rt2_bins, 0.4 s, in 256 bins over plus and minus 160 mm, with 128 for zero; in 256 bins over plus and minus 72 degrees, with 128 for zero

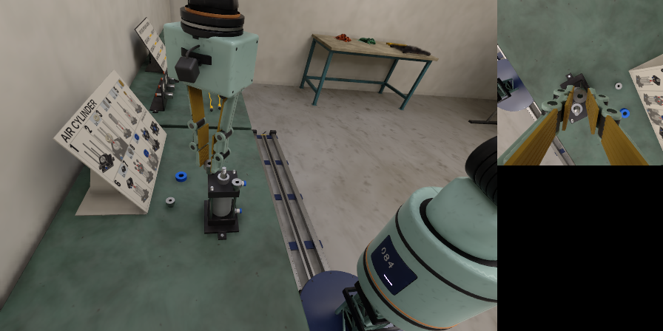R 647 -138 1117, 0 0 -100, 81 -59 0, 24. Camera 660 254 1433, -19 -74 -64, -98 14 12

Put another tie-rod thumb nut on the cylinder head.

0 124 118 119 128 128 187 232
